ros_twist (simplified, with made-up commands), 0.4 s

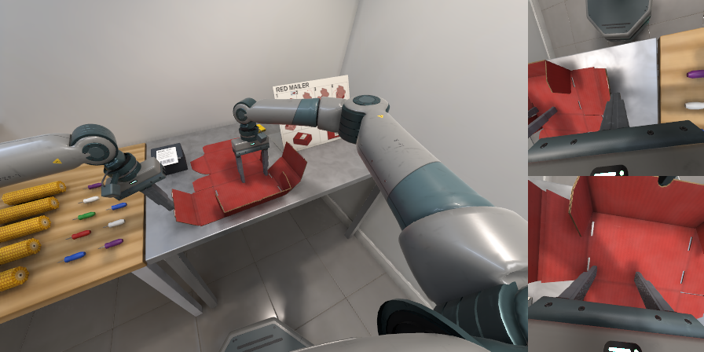R 656 -117 17, -16 -3 -99, -18 98 0, 89. L 545 182 61, 5 -25 -97, -17 95 -25, 0. Base. Camera 129 -17 532, 69 -19 -70, -26 -97 0

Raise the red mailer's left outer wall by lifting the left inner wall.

right_twist: {linear: {x: 0.001, y: -0.001, z: -0.001}, angular: {x: 0.00, y: 0.00, z: 0.00}}
right_gripper: {position: 0.090}
left_twist: {linear: {x: 0.014, y: -0.078, z: -0.003}, angular: {x: 0.00, y: 0.00, z: 0.00}}
left_gripper: {position: 0.000}
cmd_vel: {linear: {x: 0.000, y: 0.000}, angular: {z: -0.002}}
